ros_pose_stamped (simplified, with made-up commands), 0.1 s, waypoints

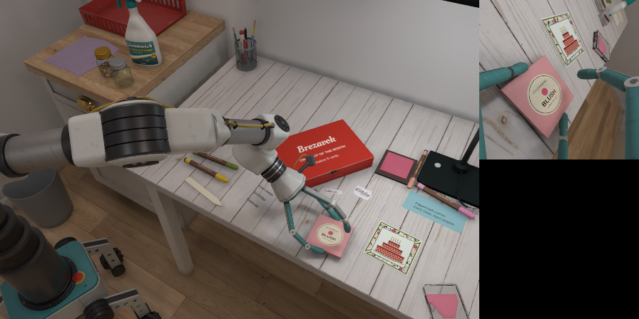R 701 -607 35, 29 -74 -60, -70 -59 40, 92, tips 0 -60 199, 33 19 198, -47 37 199. Base. Camera 252 -911 882, 36 57 -74, 81 -59 -6
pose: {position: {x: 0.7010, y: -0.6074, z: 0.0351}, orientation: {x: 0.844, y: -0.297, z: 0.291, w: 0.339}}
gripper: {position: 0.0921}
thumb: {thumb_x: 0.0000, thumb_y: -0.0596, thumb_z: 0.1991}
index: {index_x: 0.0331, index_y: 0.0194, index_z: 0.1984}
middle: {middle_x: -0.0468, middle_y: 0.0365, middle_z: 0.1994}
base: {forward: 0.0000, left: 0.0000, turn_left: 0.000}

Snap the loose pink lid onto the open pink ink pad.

pose: {position: {x: 0.7011, y: -0.6069, z: 0.0356}, orientation: {x: 0.844, y: -0.297, z: 0.290, w: 0.339}}
gripper: {position: 0.0528}
thumb: {thumb_x: 0.0000, thumb_y: -0.0423, thumb_z: 0.1985}
index: {index_x: 0.0283, index_y: 0.0166, index_z: 0.1981}
middle: {middle_x: -0.0291, middle_y: 0.0146, middle_z: 0.1980}
base: {forward: 0.0002, left: 0.0002, turn_left: 0.001}
